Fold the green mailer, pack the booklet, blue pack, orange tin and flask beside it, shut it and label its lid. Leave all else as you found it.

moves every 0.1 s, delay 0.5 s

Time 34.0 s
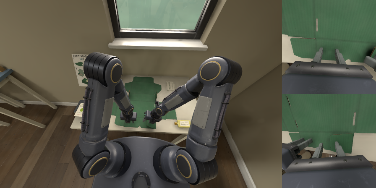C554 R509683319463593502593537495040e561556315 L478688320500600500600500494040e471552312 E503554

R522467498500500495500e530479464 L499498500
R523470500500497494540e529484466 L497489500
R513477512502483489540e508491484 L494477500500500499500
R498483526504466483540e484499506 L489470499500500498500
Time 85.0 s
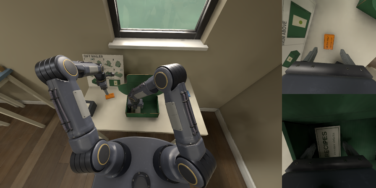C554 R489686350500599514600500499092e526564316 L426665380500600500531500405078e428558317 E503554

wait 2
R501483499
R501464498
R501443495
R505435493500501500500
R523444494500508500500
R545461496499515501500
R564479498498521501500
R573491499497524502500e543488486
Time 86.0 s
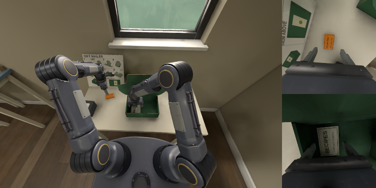C554 R489673350500599514600500499092e531556311 L426665380500600500531500405078e428558317 E503554

R574499500498525502500e540493489
R576500500498526501500
R575499500498526501500
R575499502498526501500
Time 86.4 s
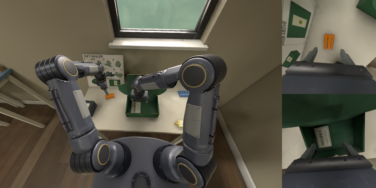C554 R508656349502599512597501477092e546545301 L426665380500600500531500405078e427559317 E503554

R572501509498526502500
R571504518498526502506
R568507529498526501500
R561509537498525501500
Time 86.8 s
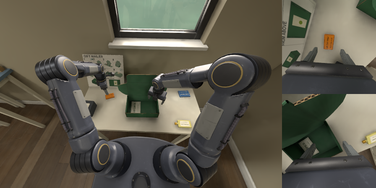C554 R535655349503600509585502447092e562542296 L426665380500600500531500405078e427558317 E503554

R559511544498526501500
R557511547499525501500
R556512547499525501500
R554511545499524502500
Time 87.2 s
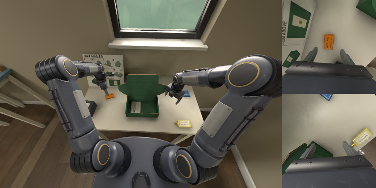C554 R563657356502600505560503420096e572545297 L426665380500600500531500405078e427558318 E503554

R544509538499520501500
R532506528500514501500
R516503515500508500500
R506501505
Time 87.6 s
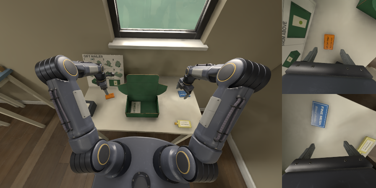C554 R586662375502600501528501404098e577557311 L426665380500600500531500405078e427558317 E503554

R499499500
hold
hold
hold
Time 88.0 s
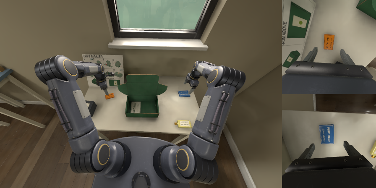C554 R600665387500600499507499400098e581571320 L426665380500600500531500405078e427558317 E503554

hold
R499499499
hold
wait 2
R500514499
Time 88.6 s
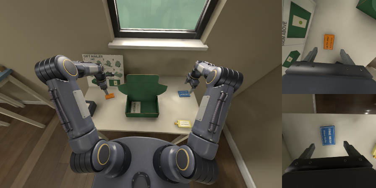C554 R600665388500600499507499400098e581571320 L426665380500600500531500405078e427558317 E503554

R500530499500499500500
R501542499
R502542500501499500500
R501536499
R500527499
R500514499
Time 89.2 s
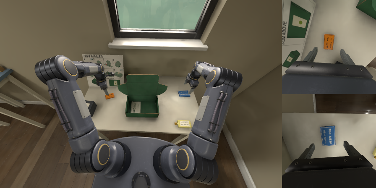C554 R600671388500600499507499400098e581574322 L426665380500600500531500405078e427558317 E503554

R499505499
hold
R500499499500500500467
hold
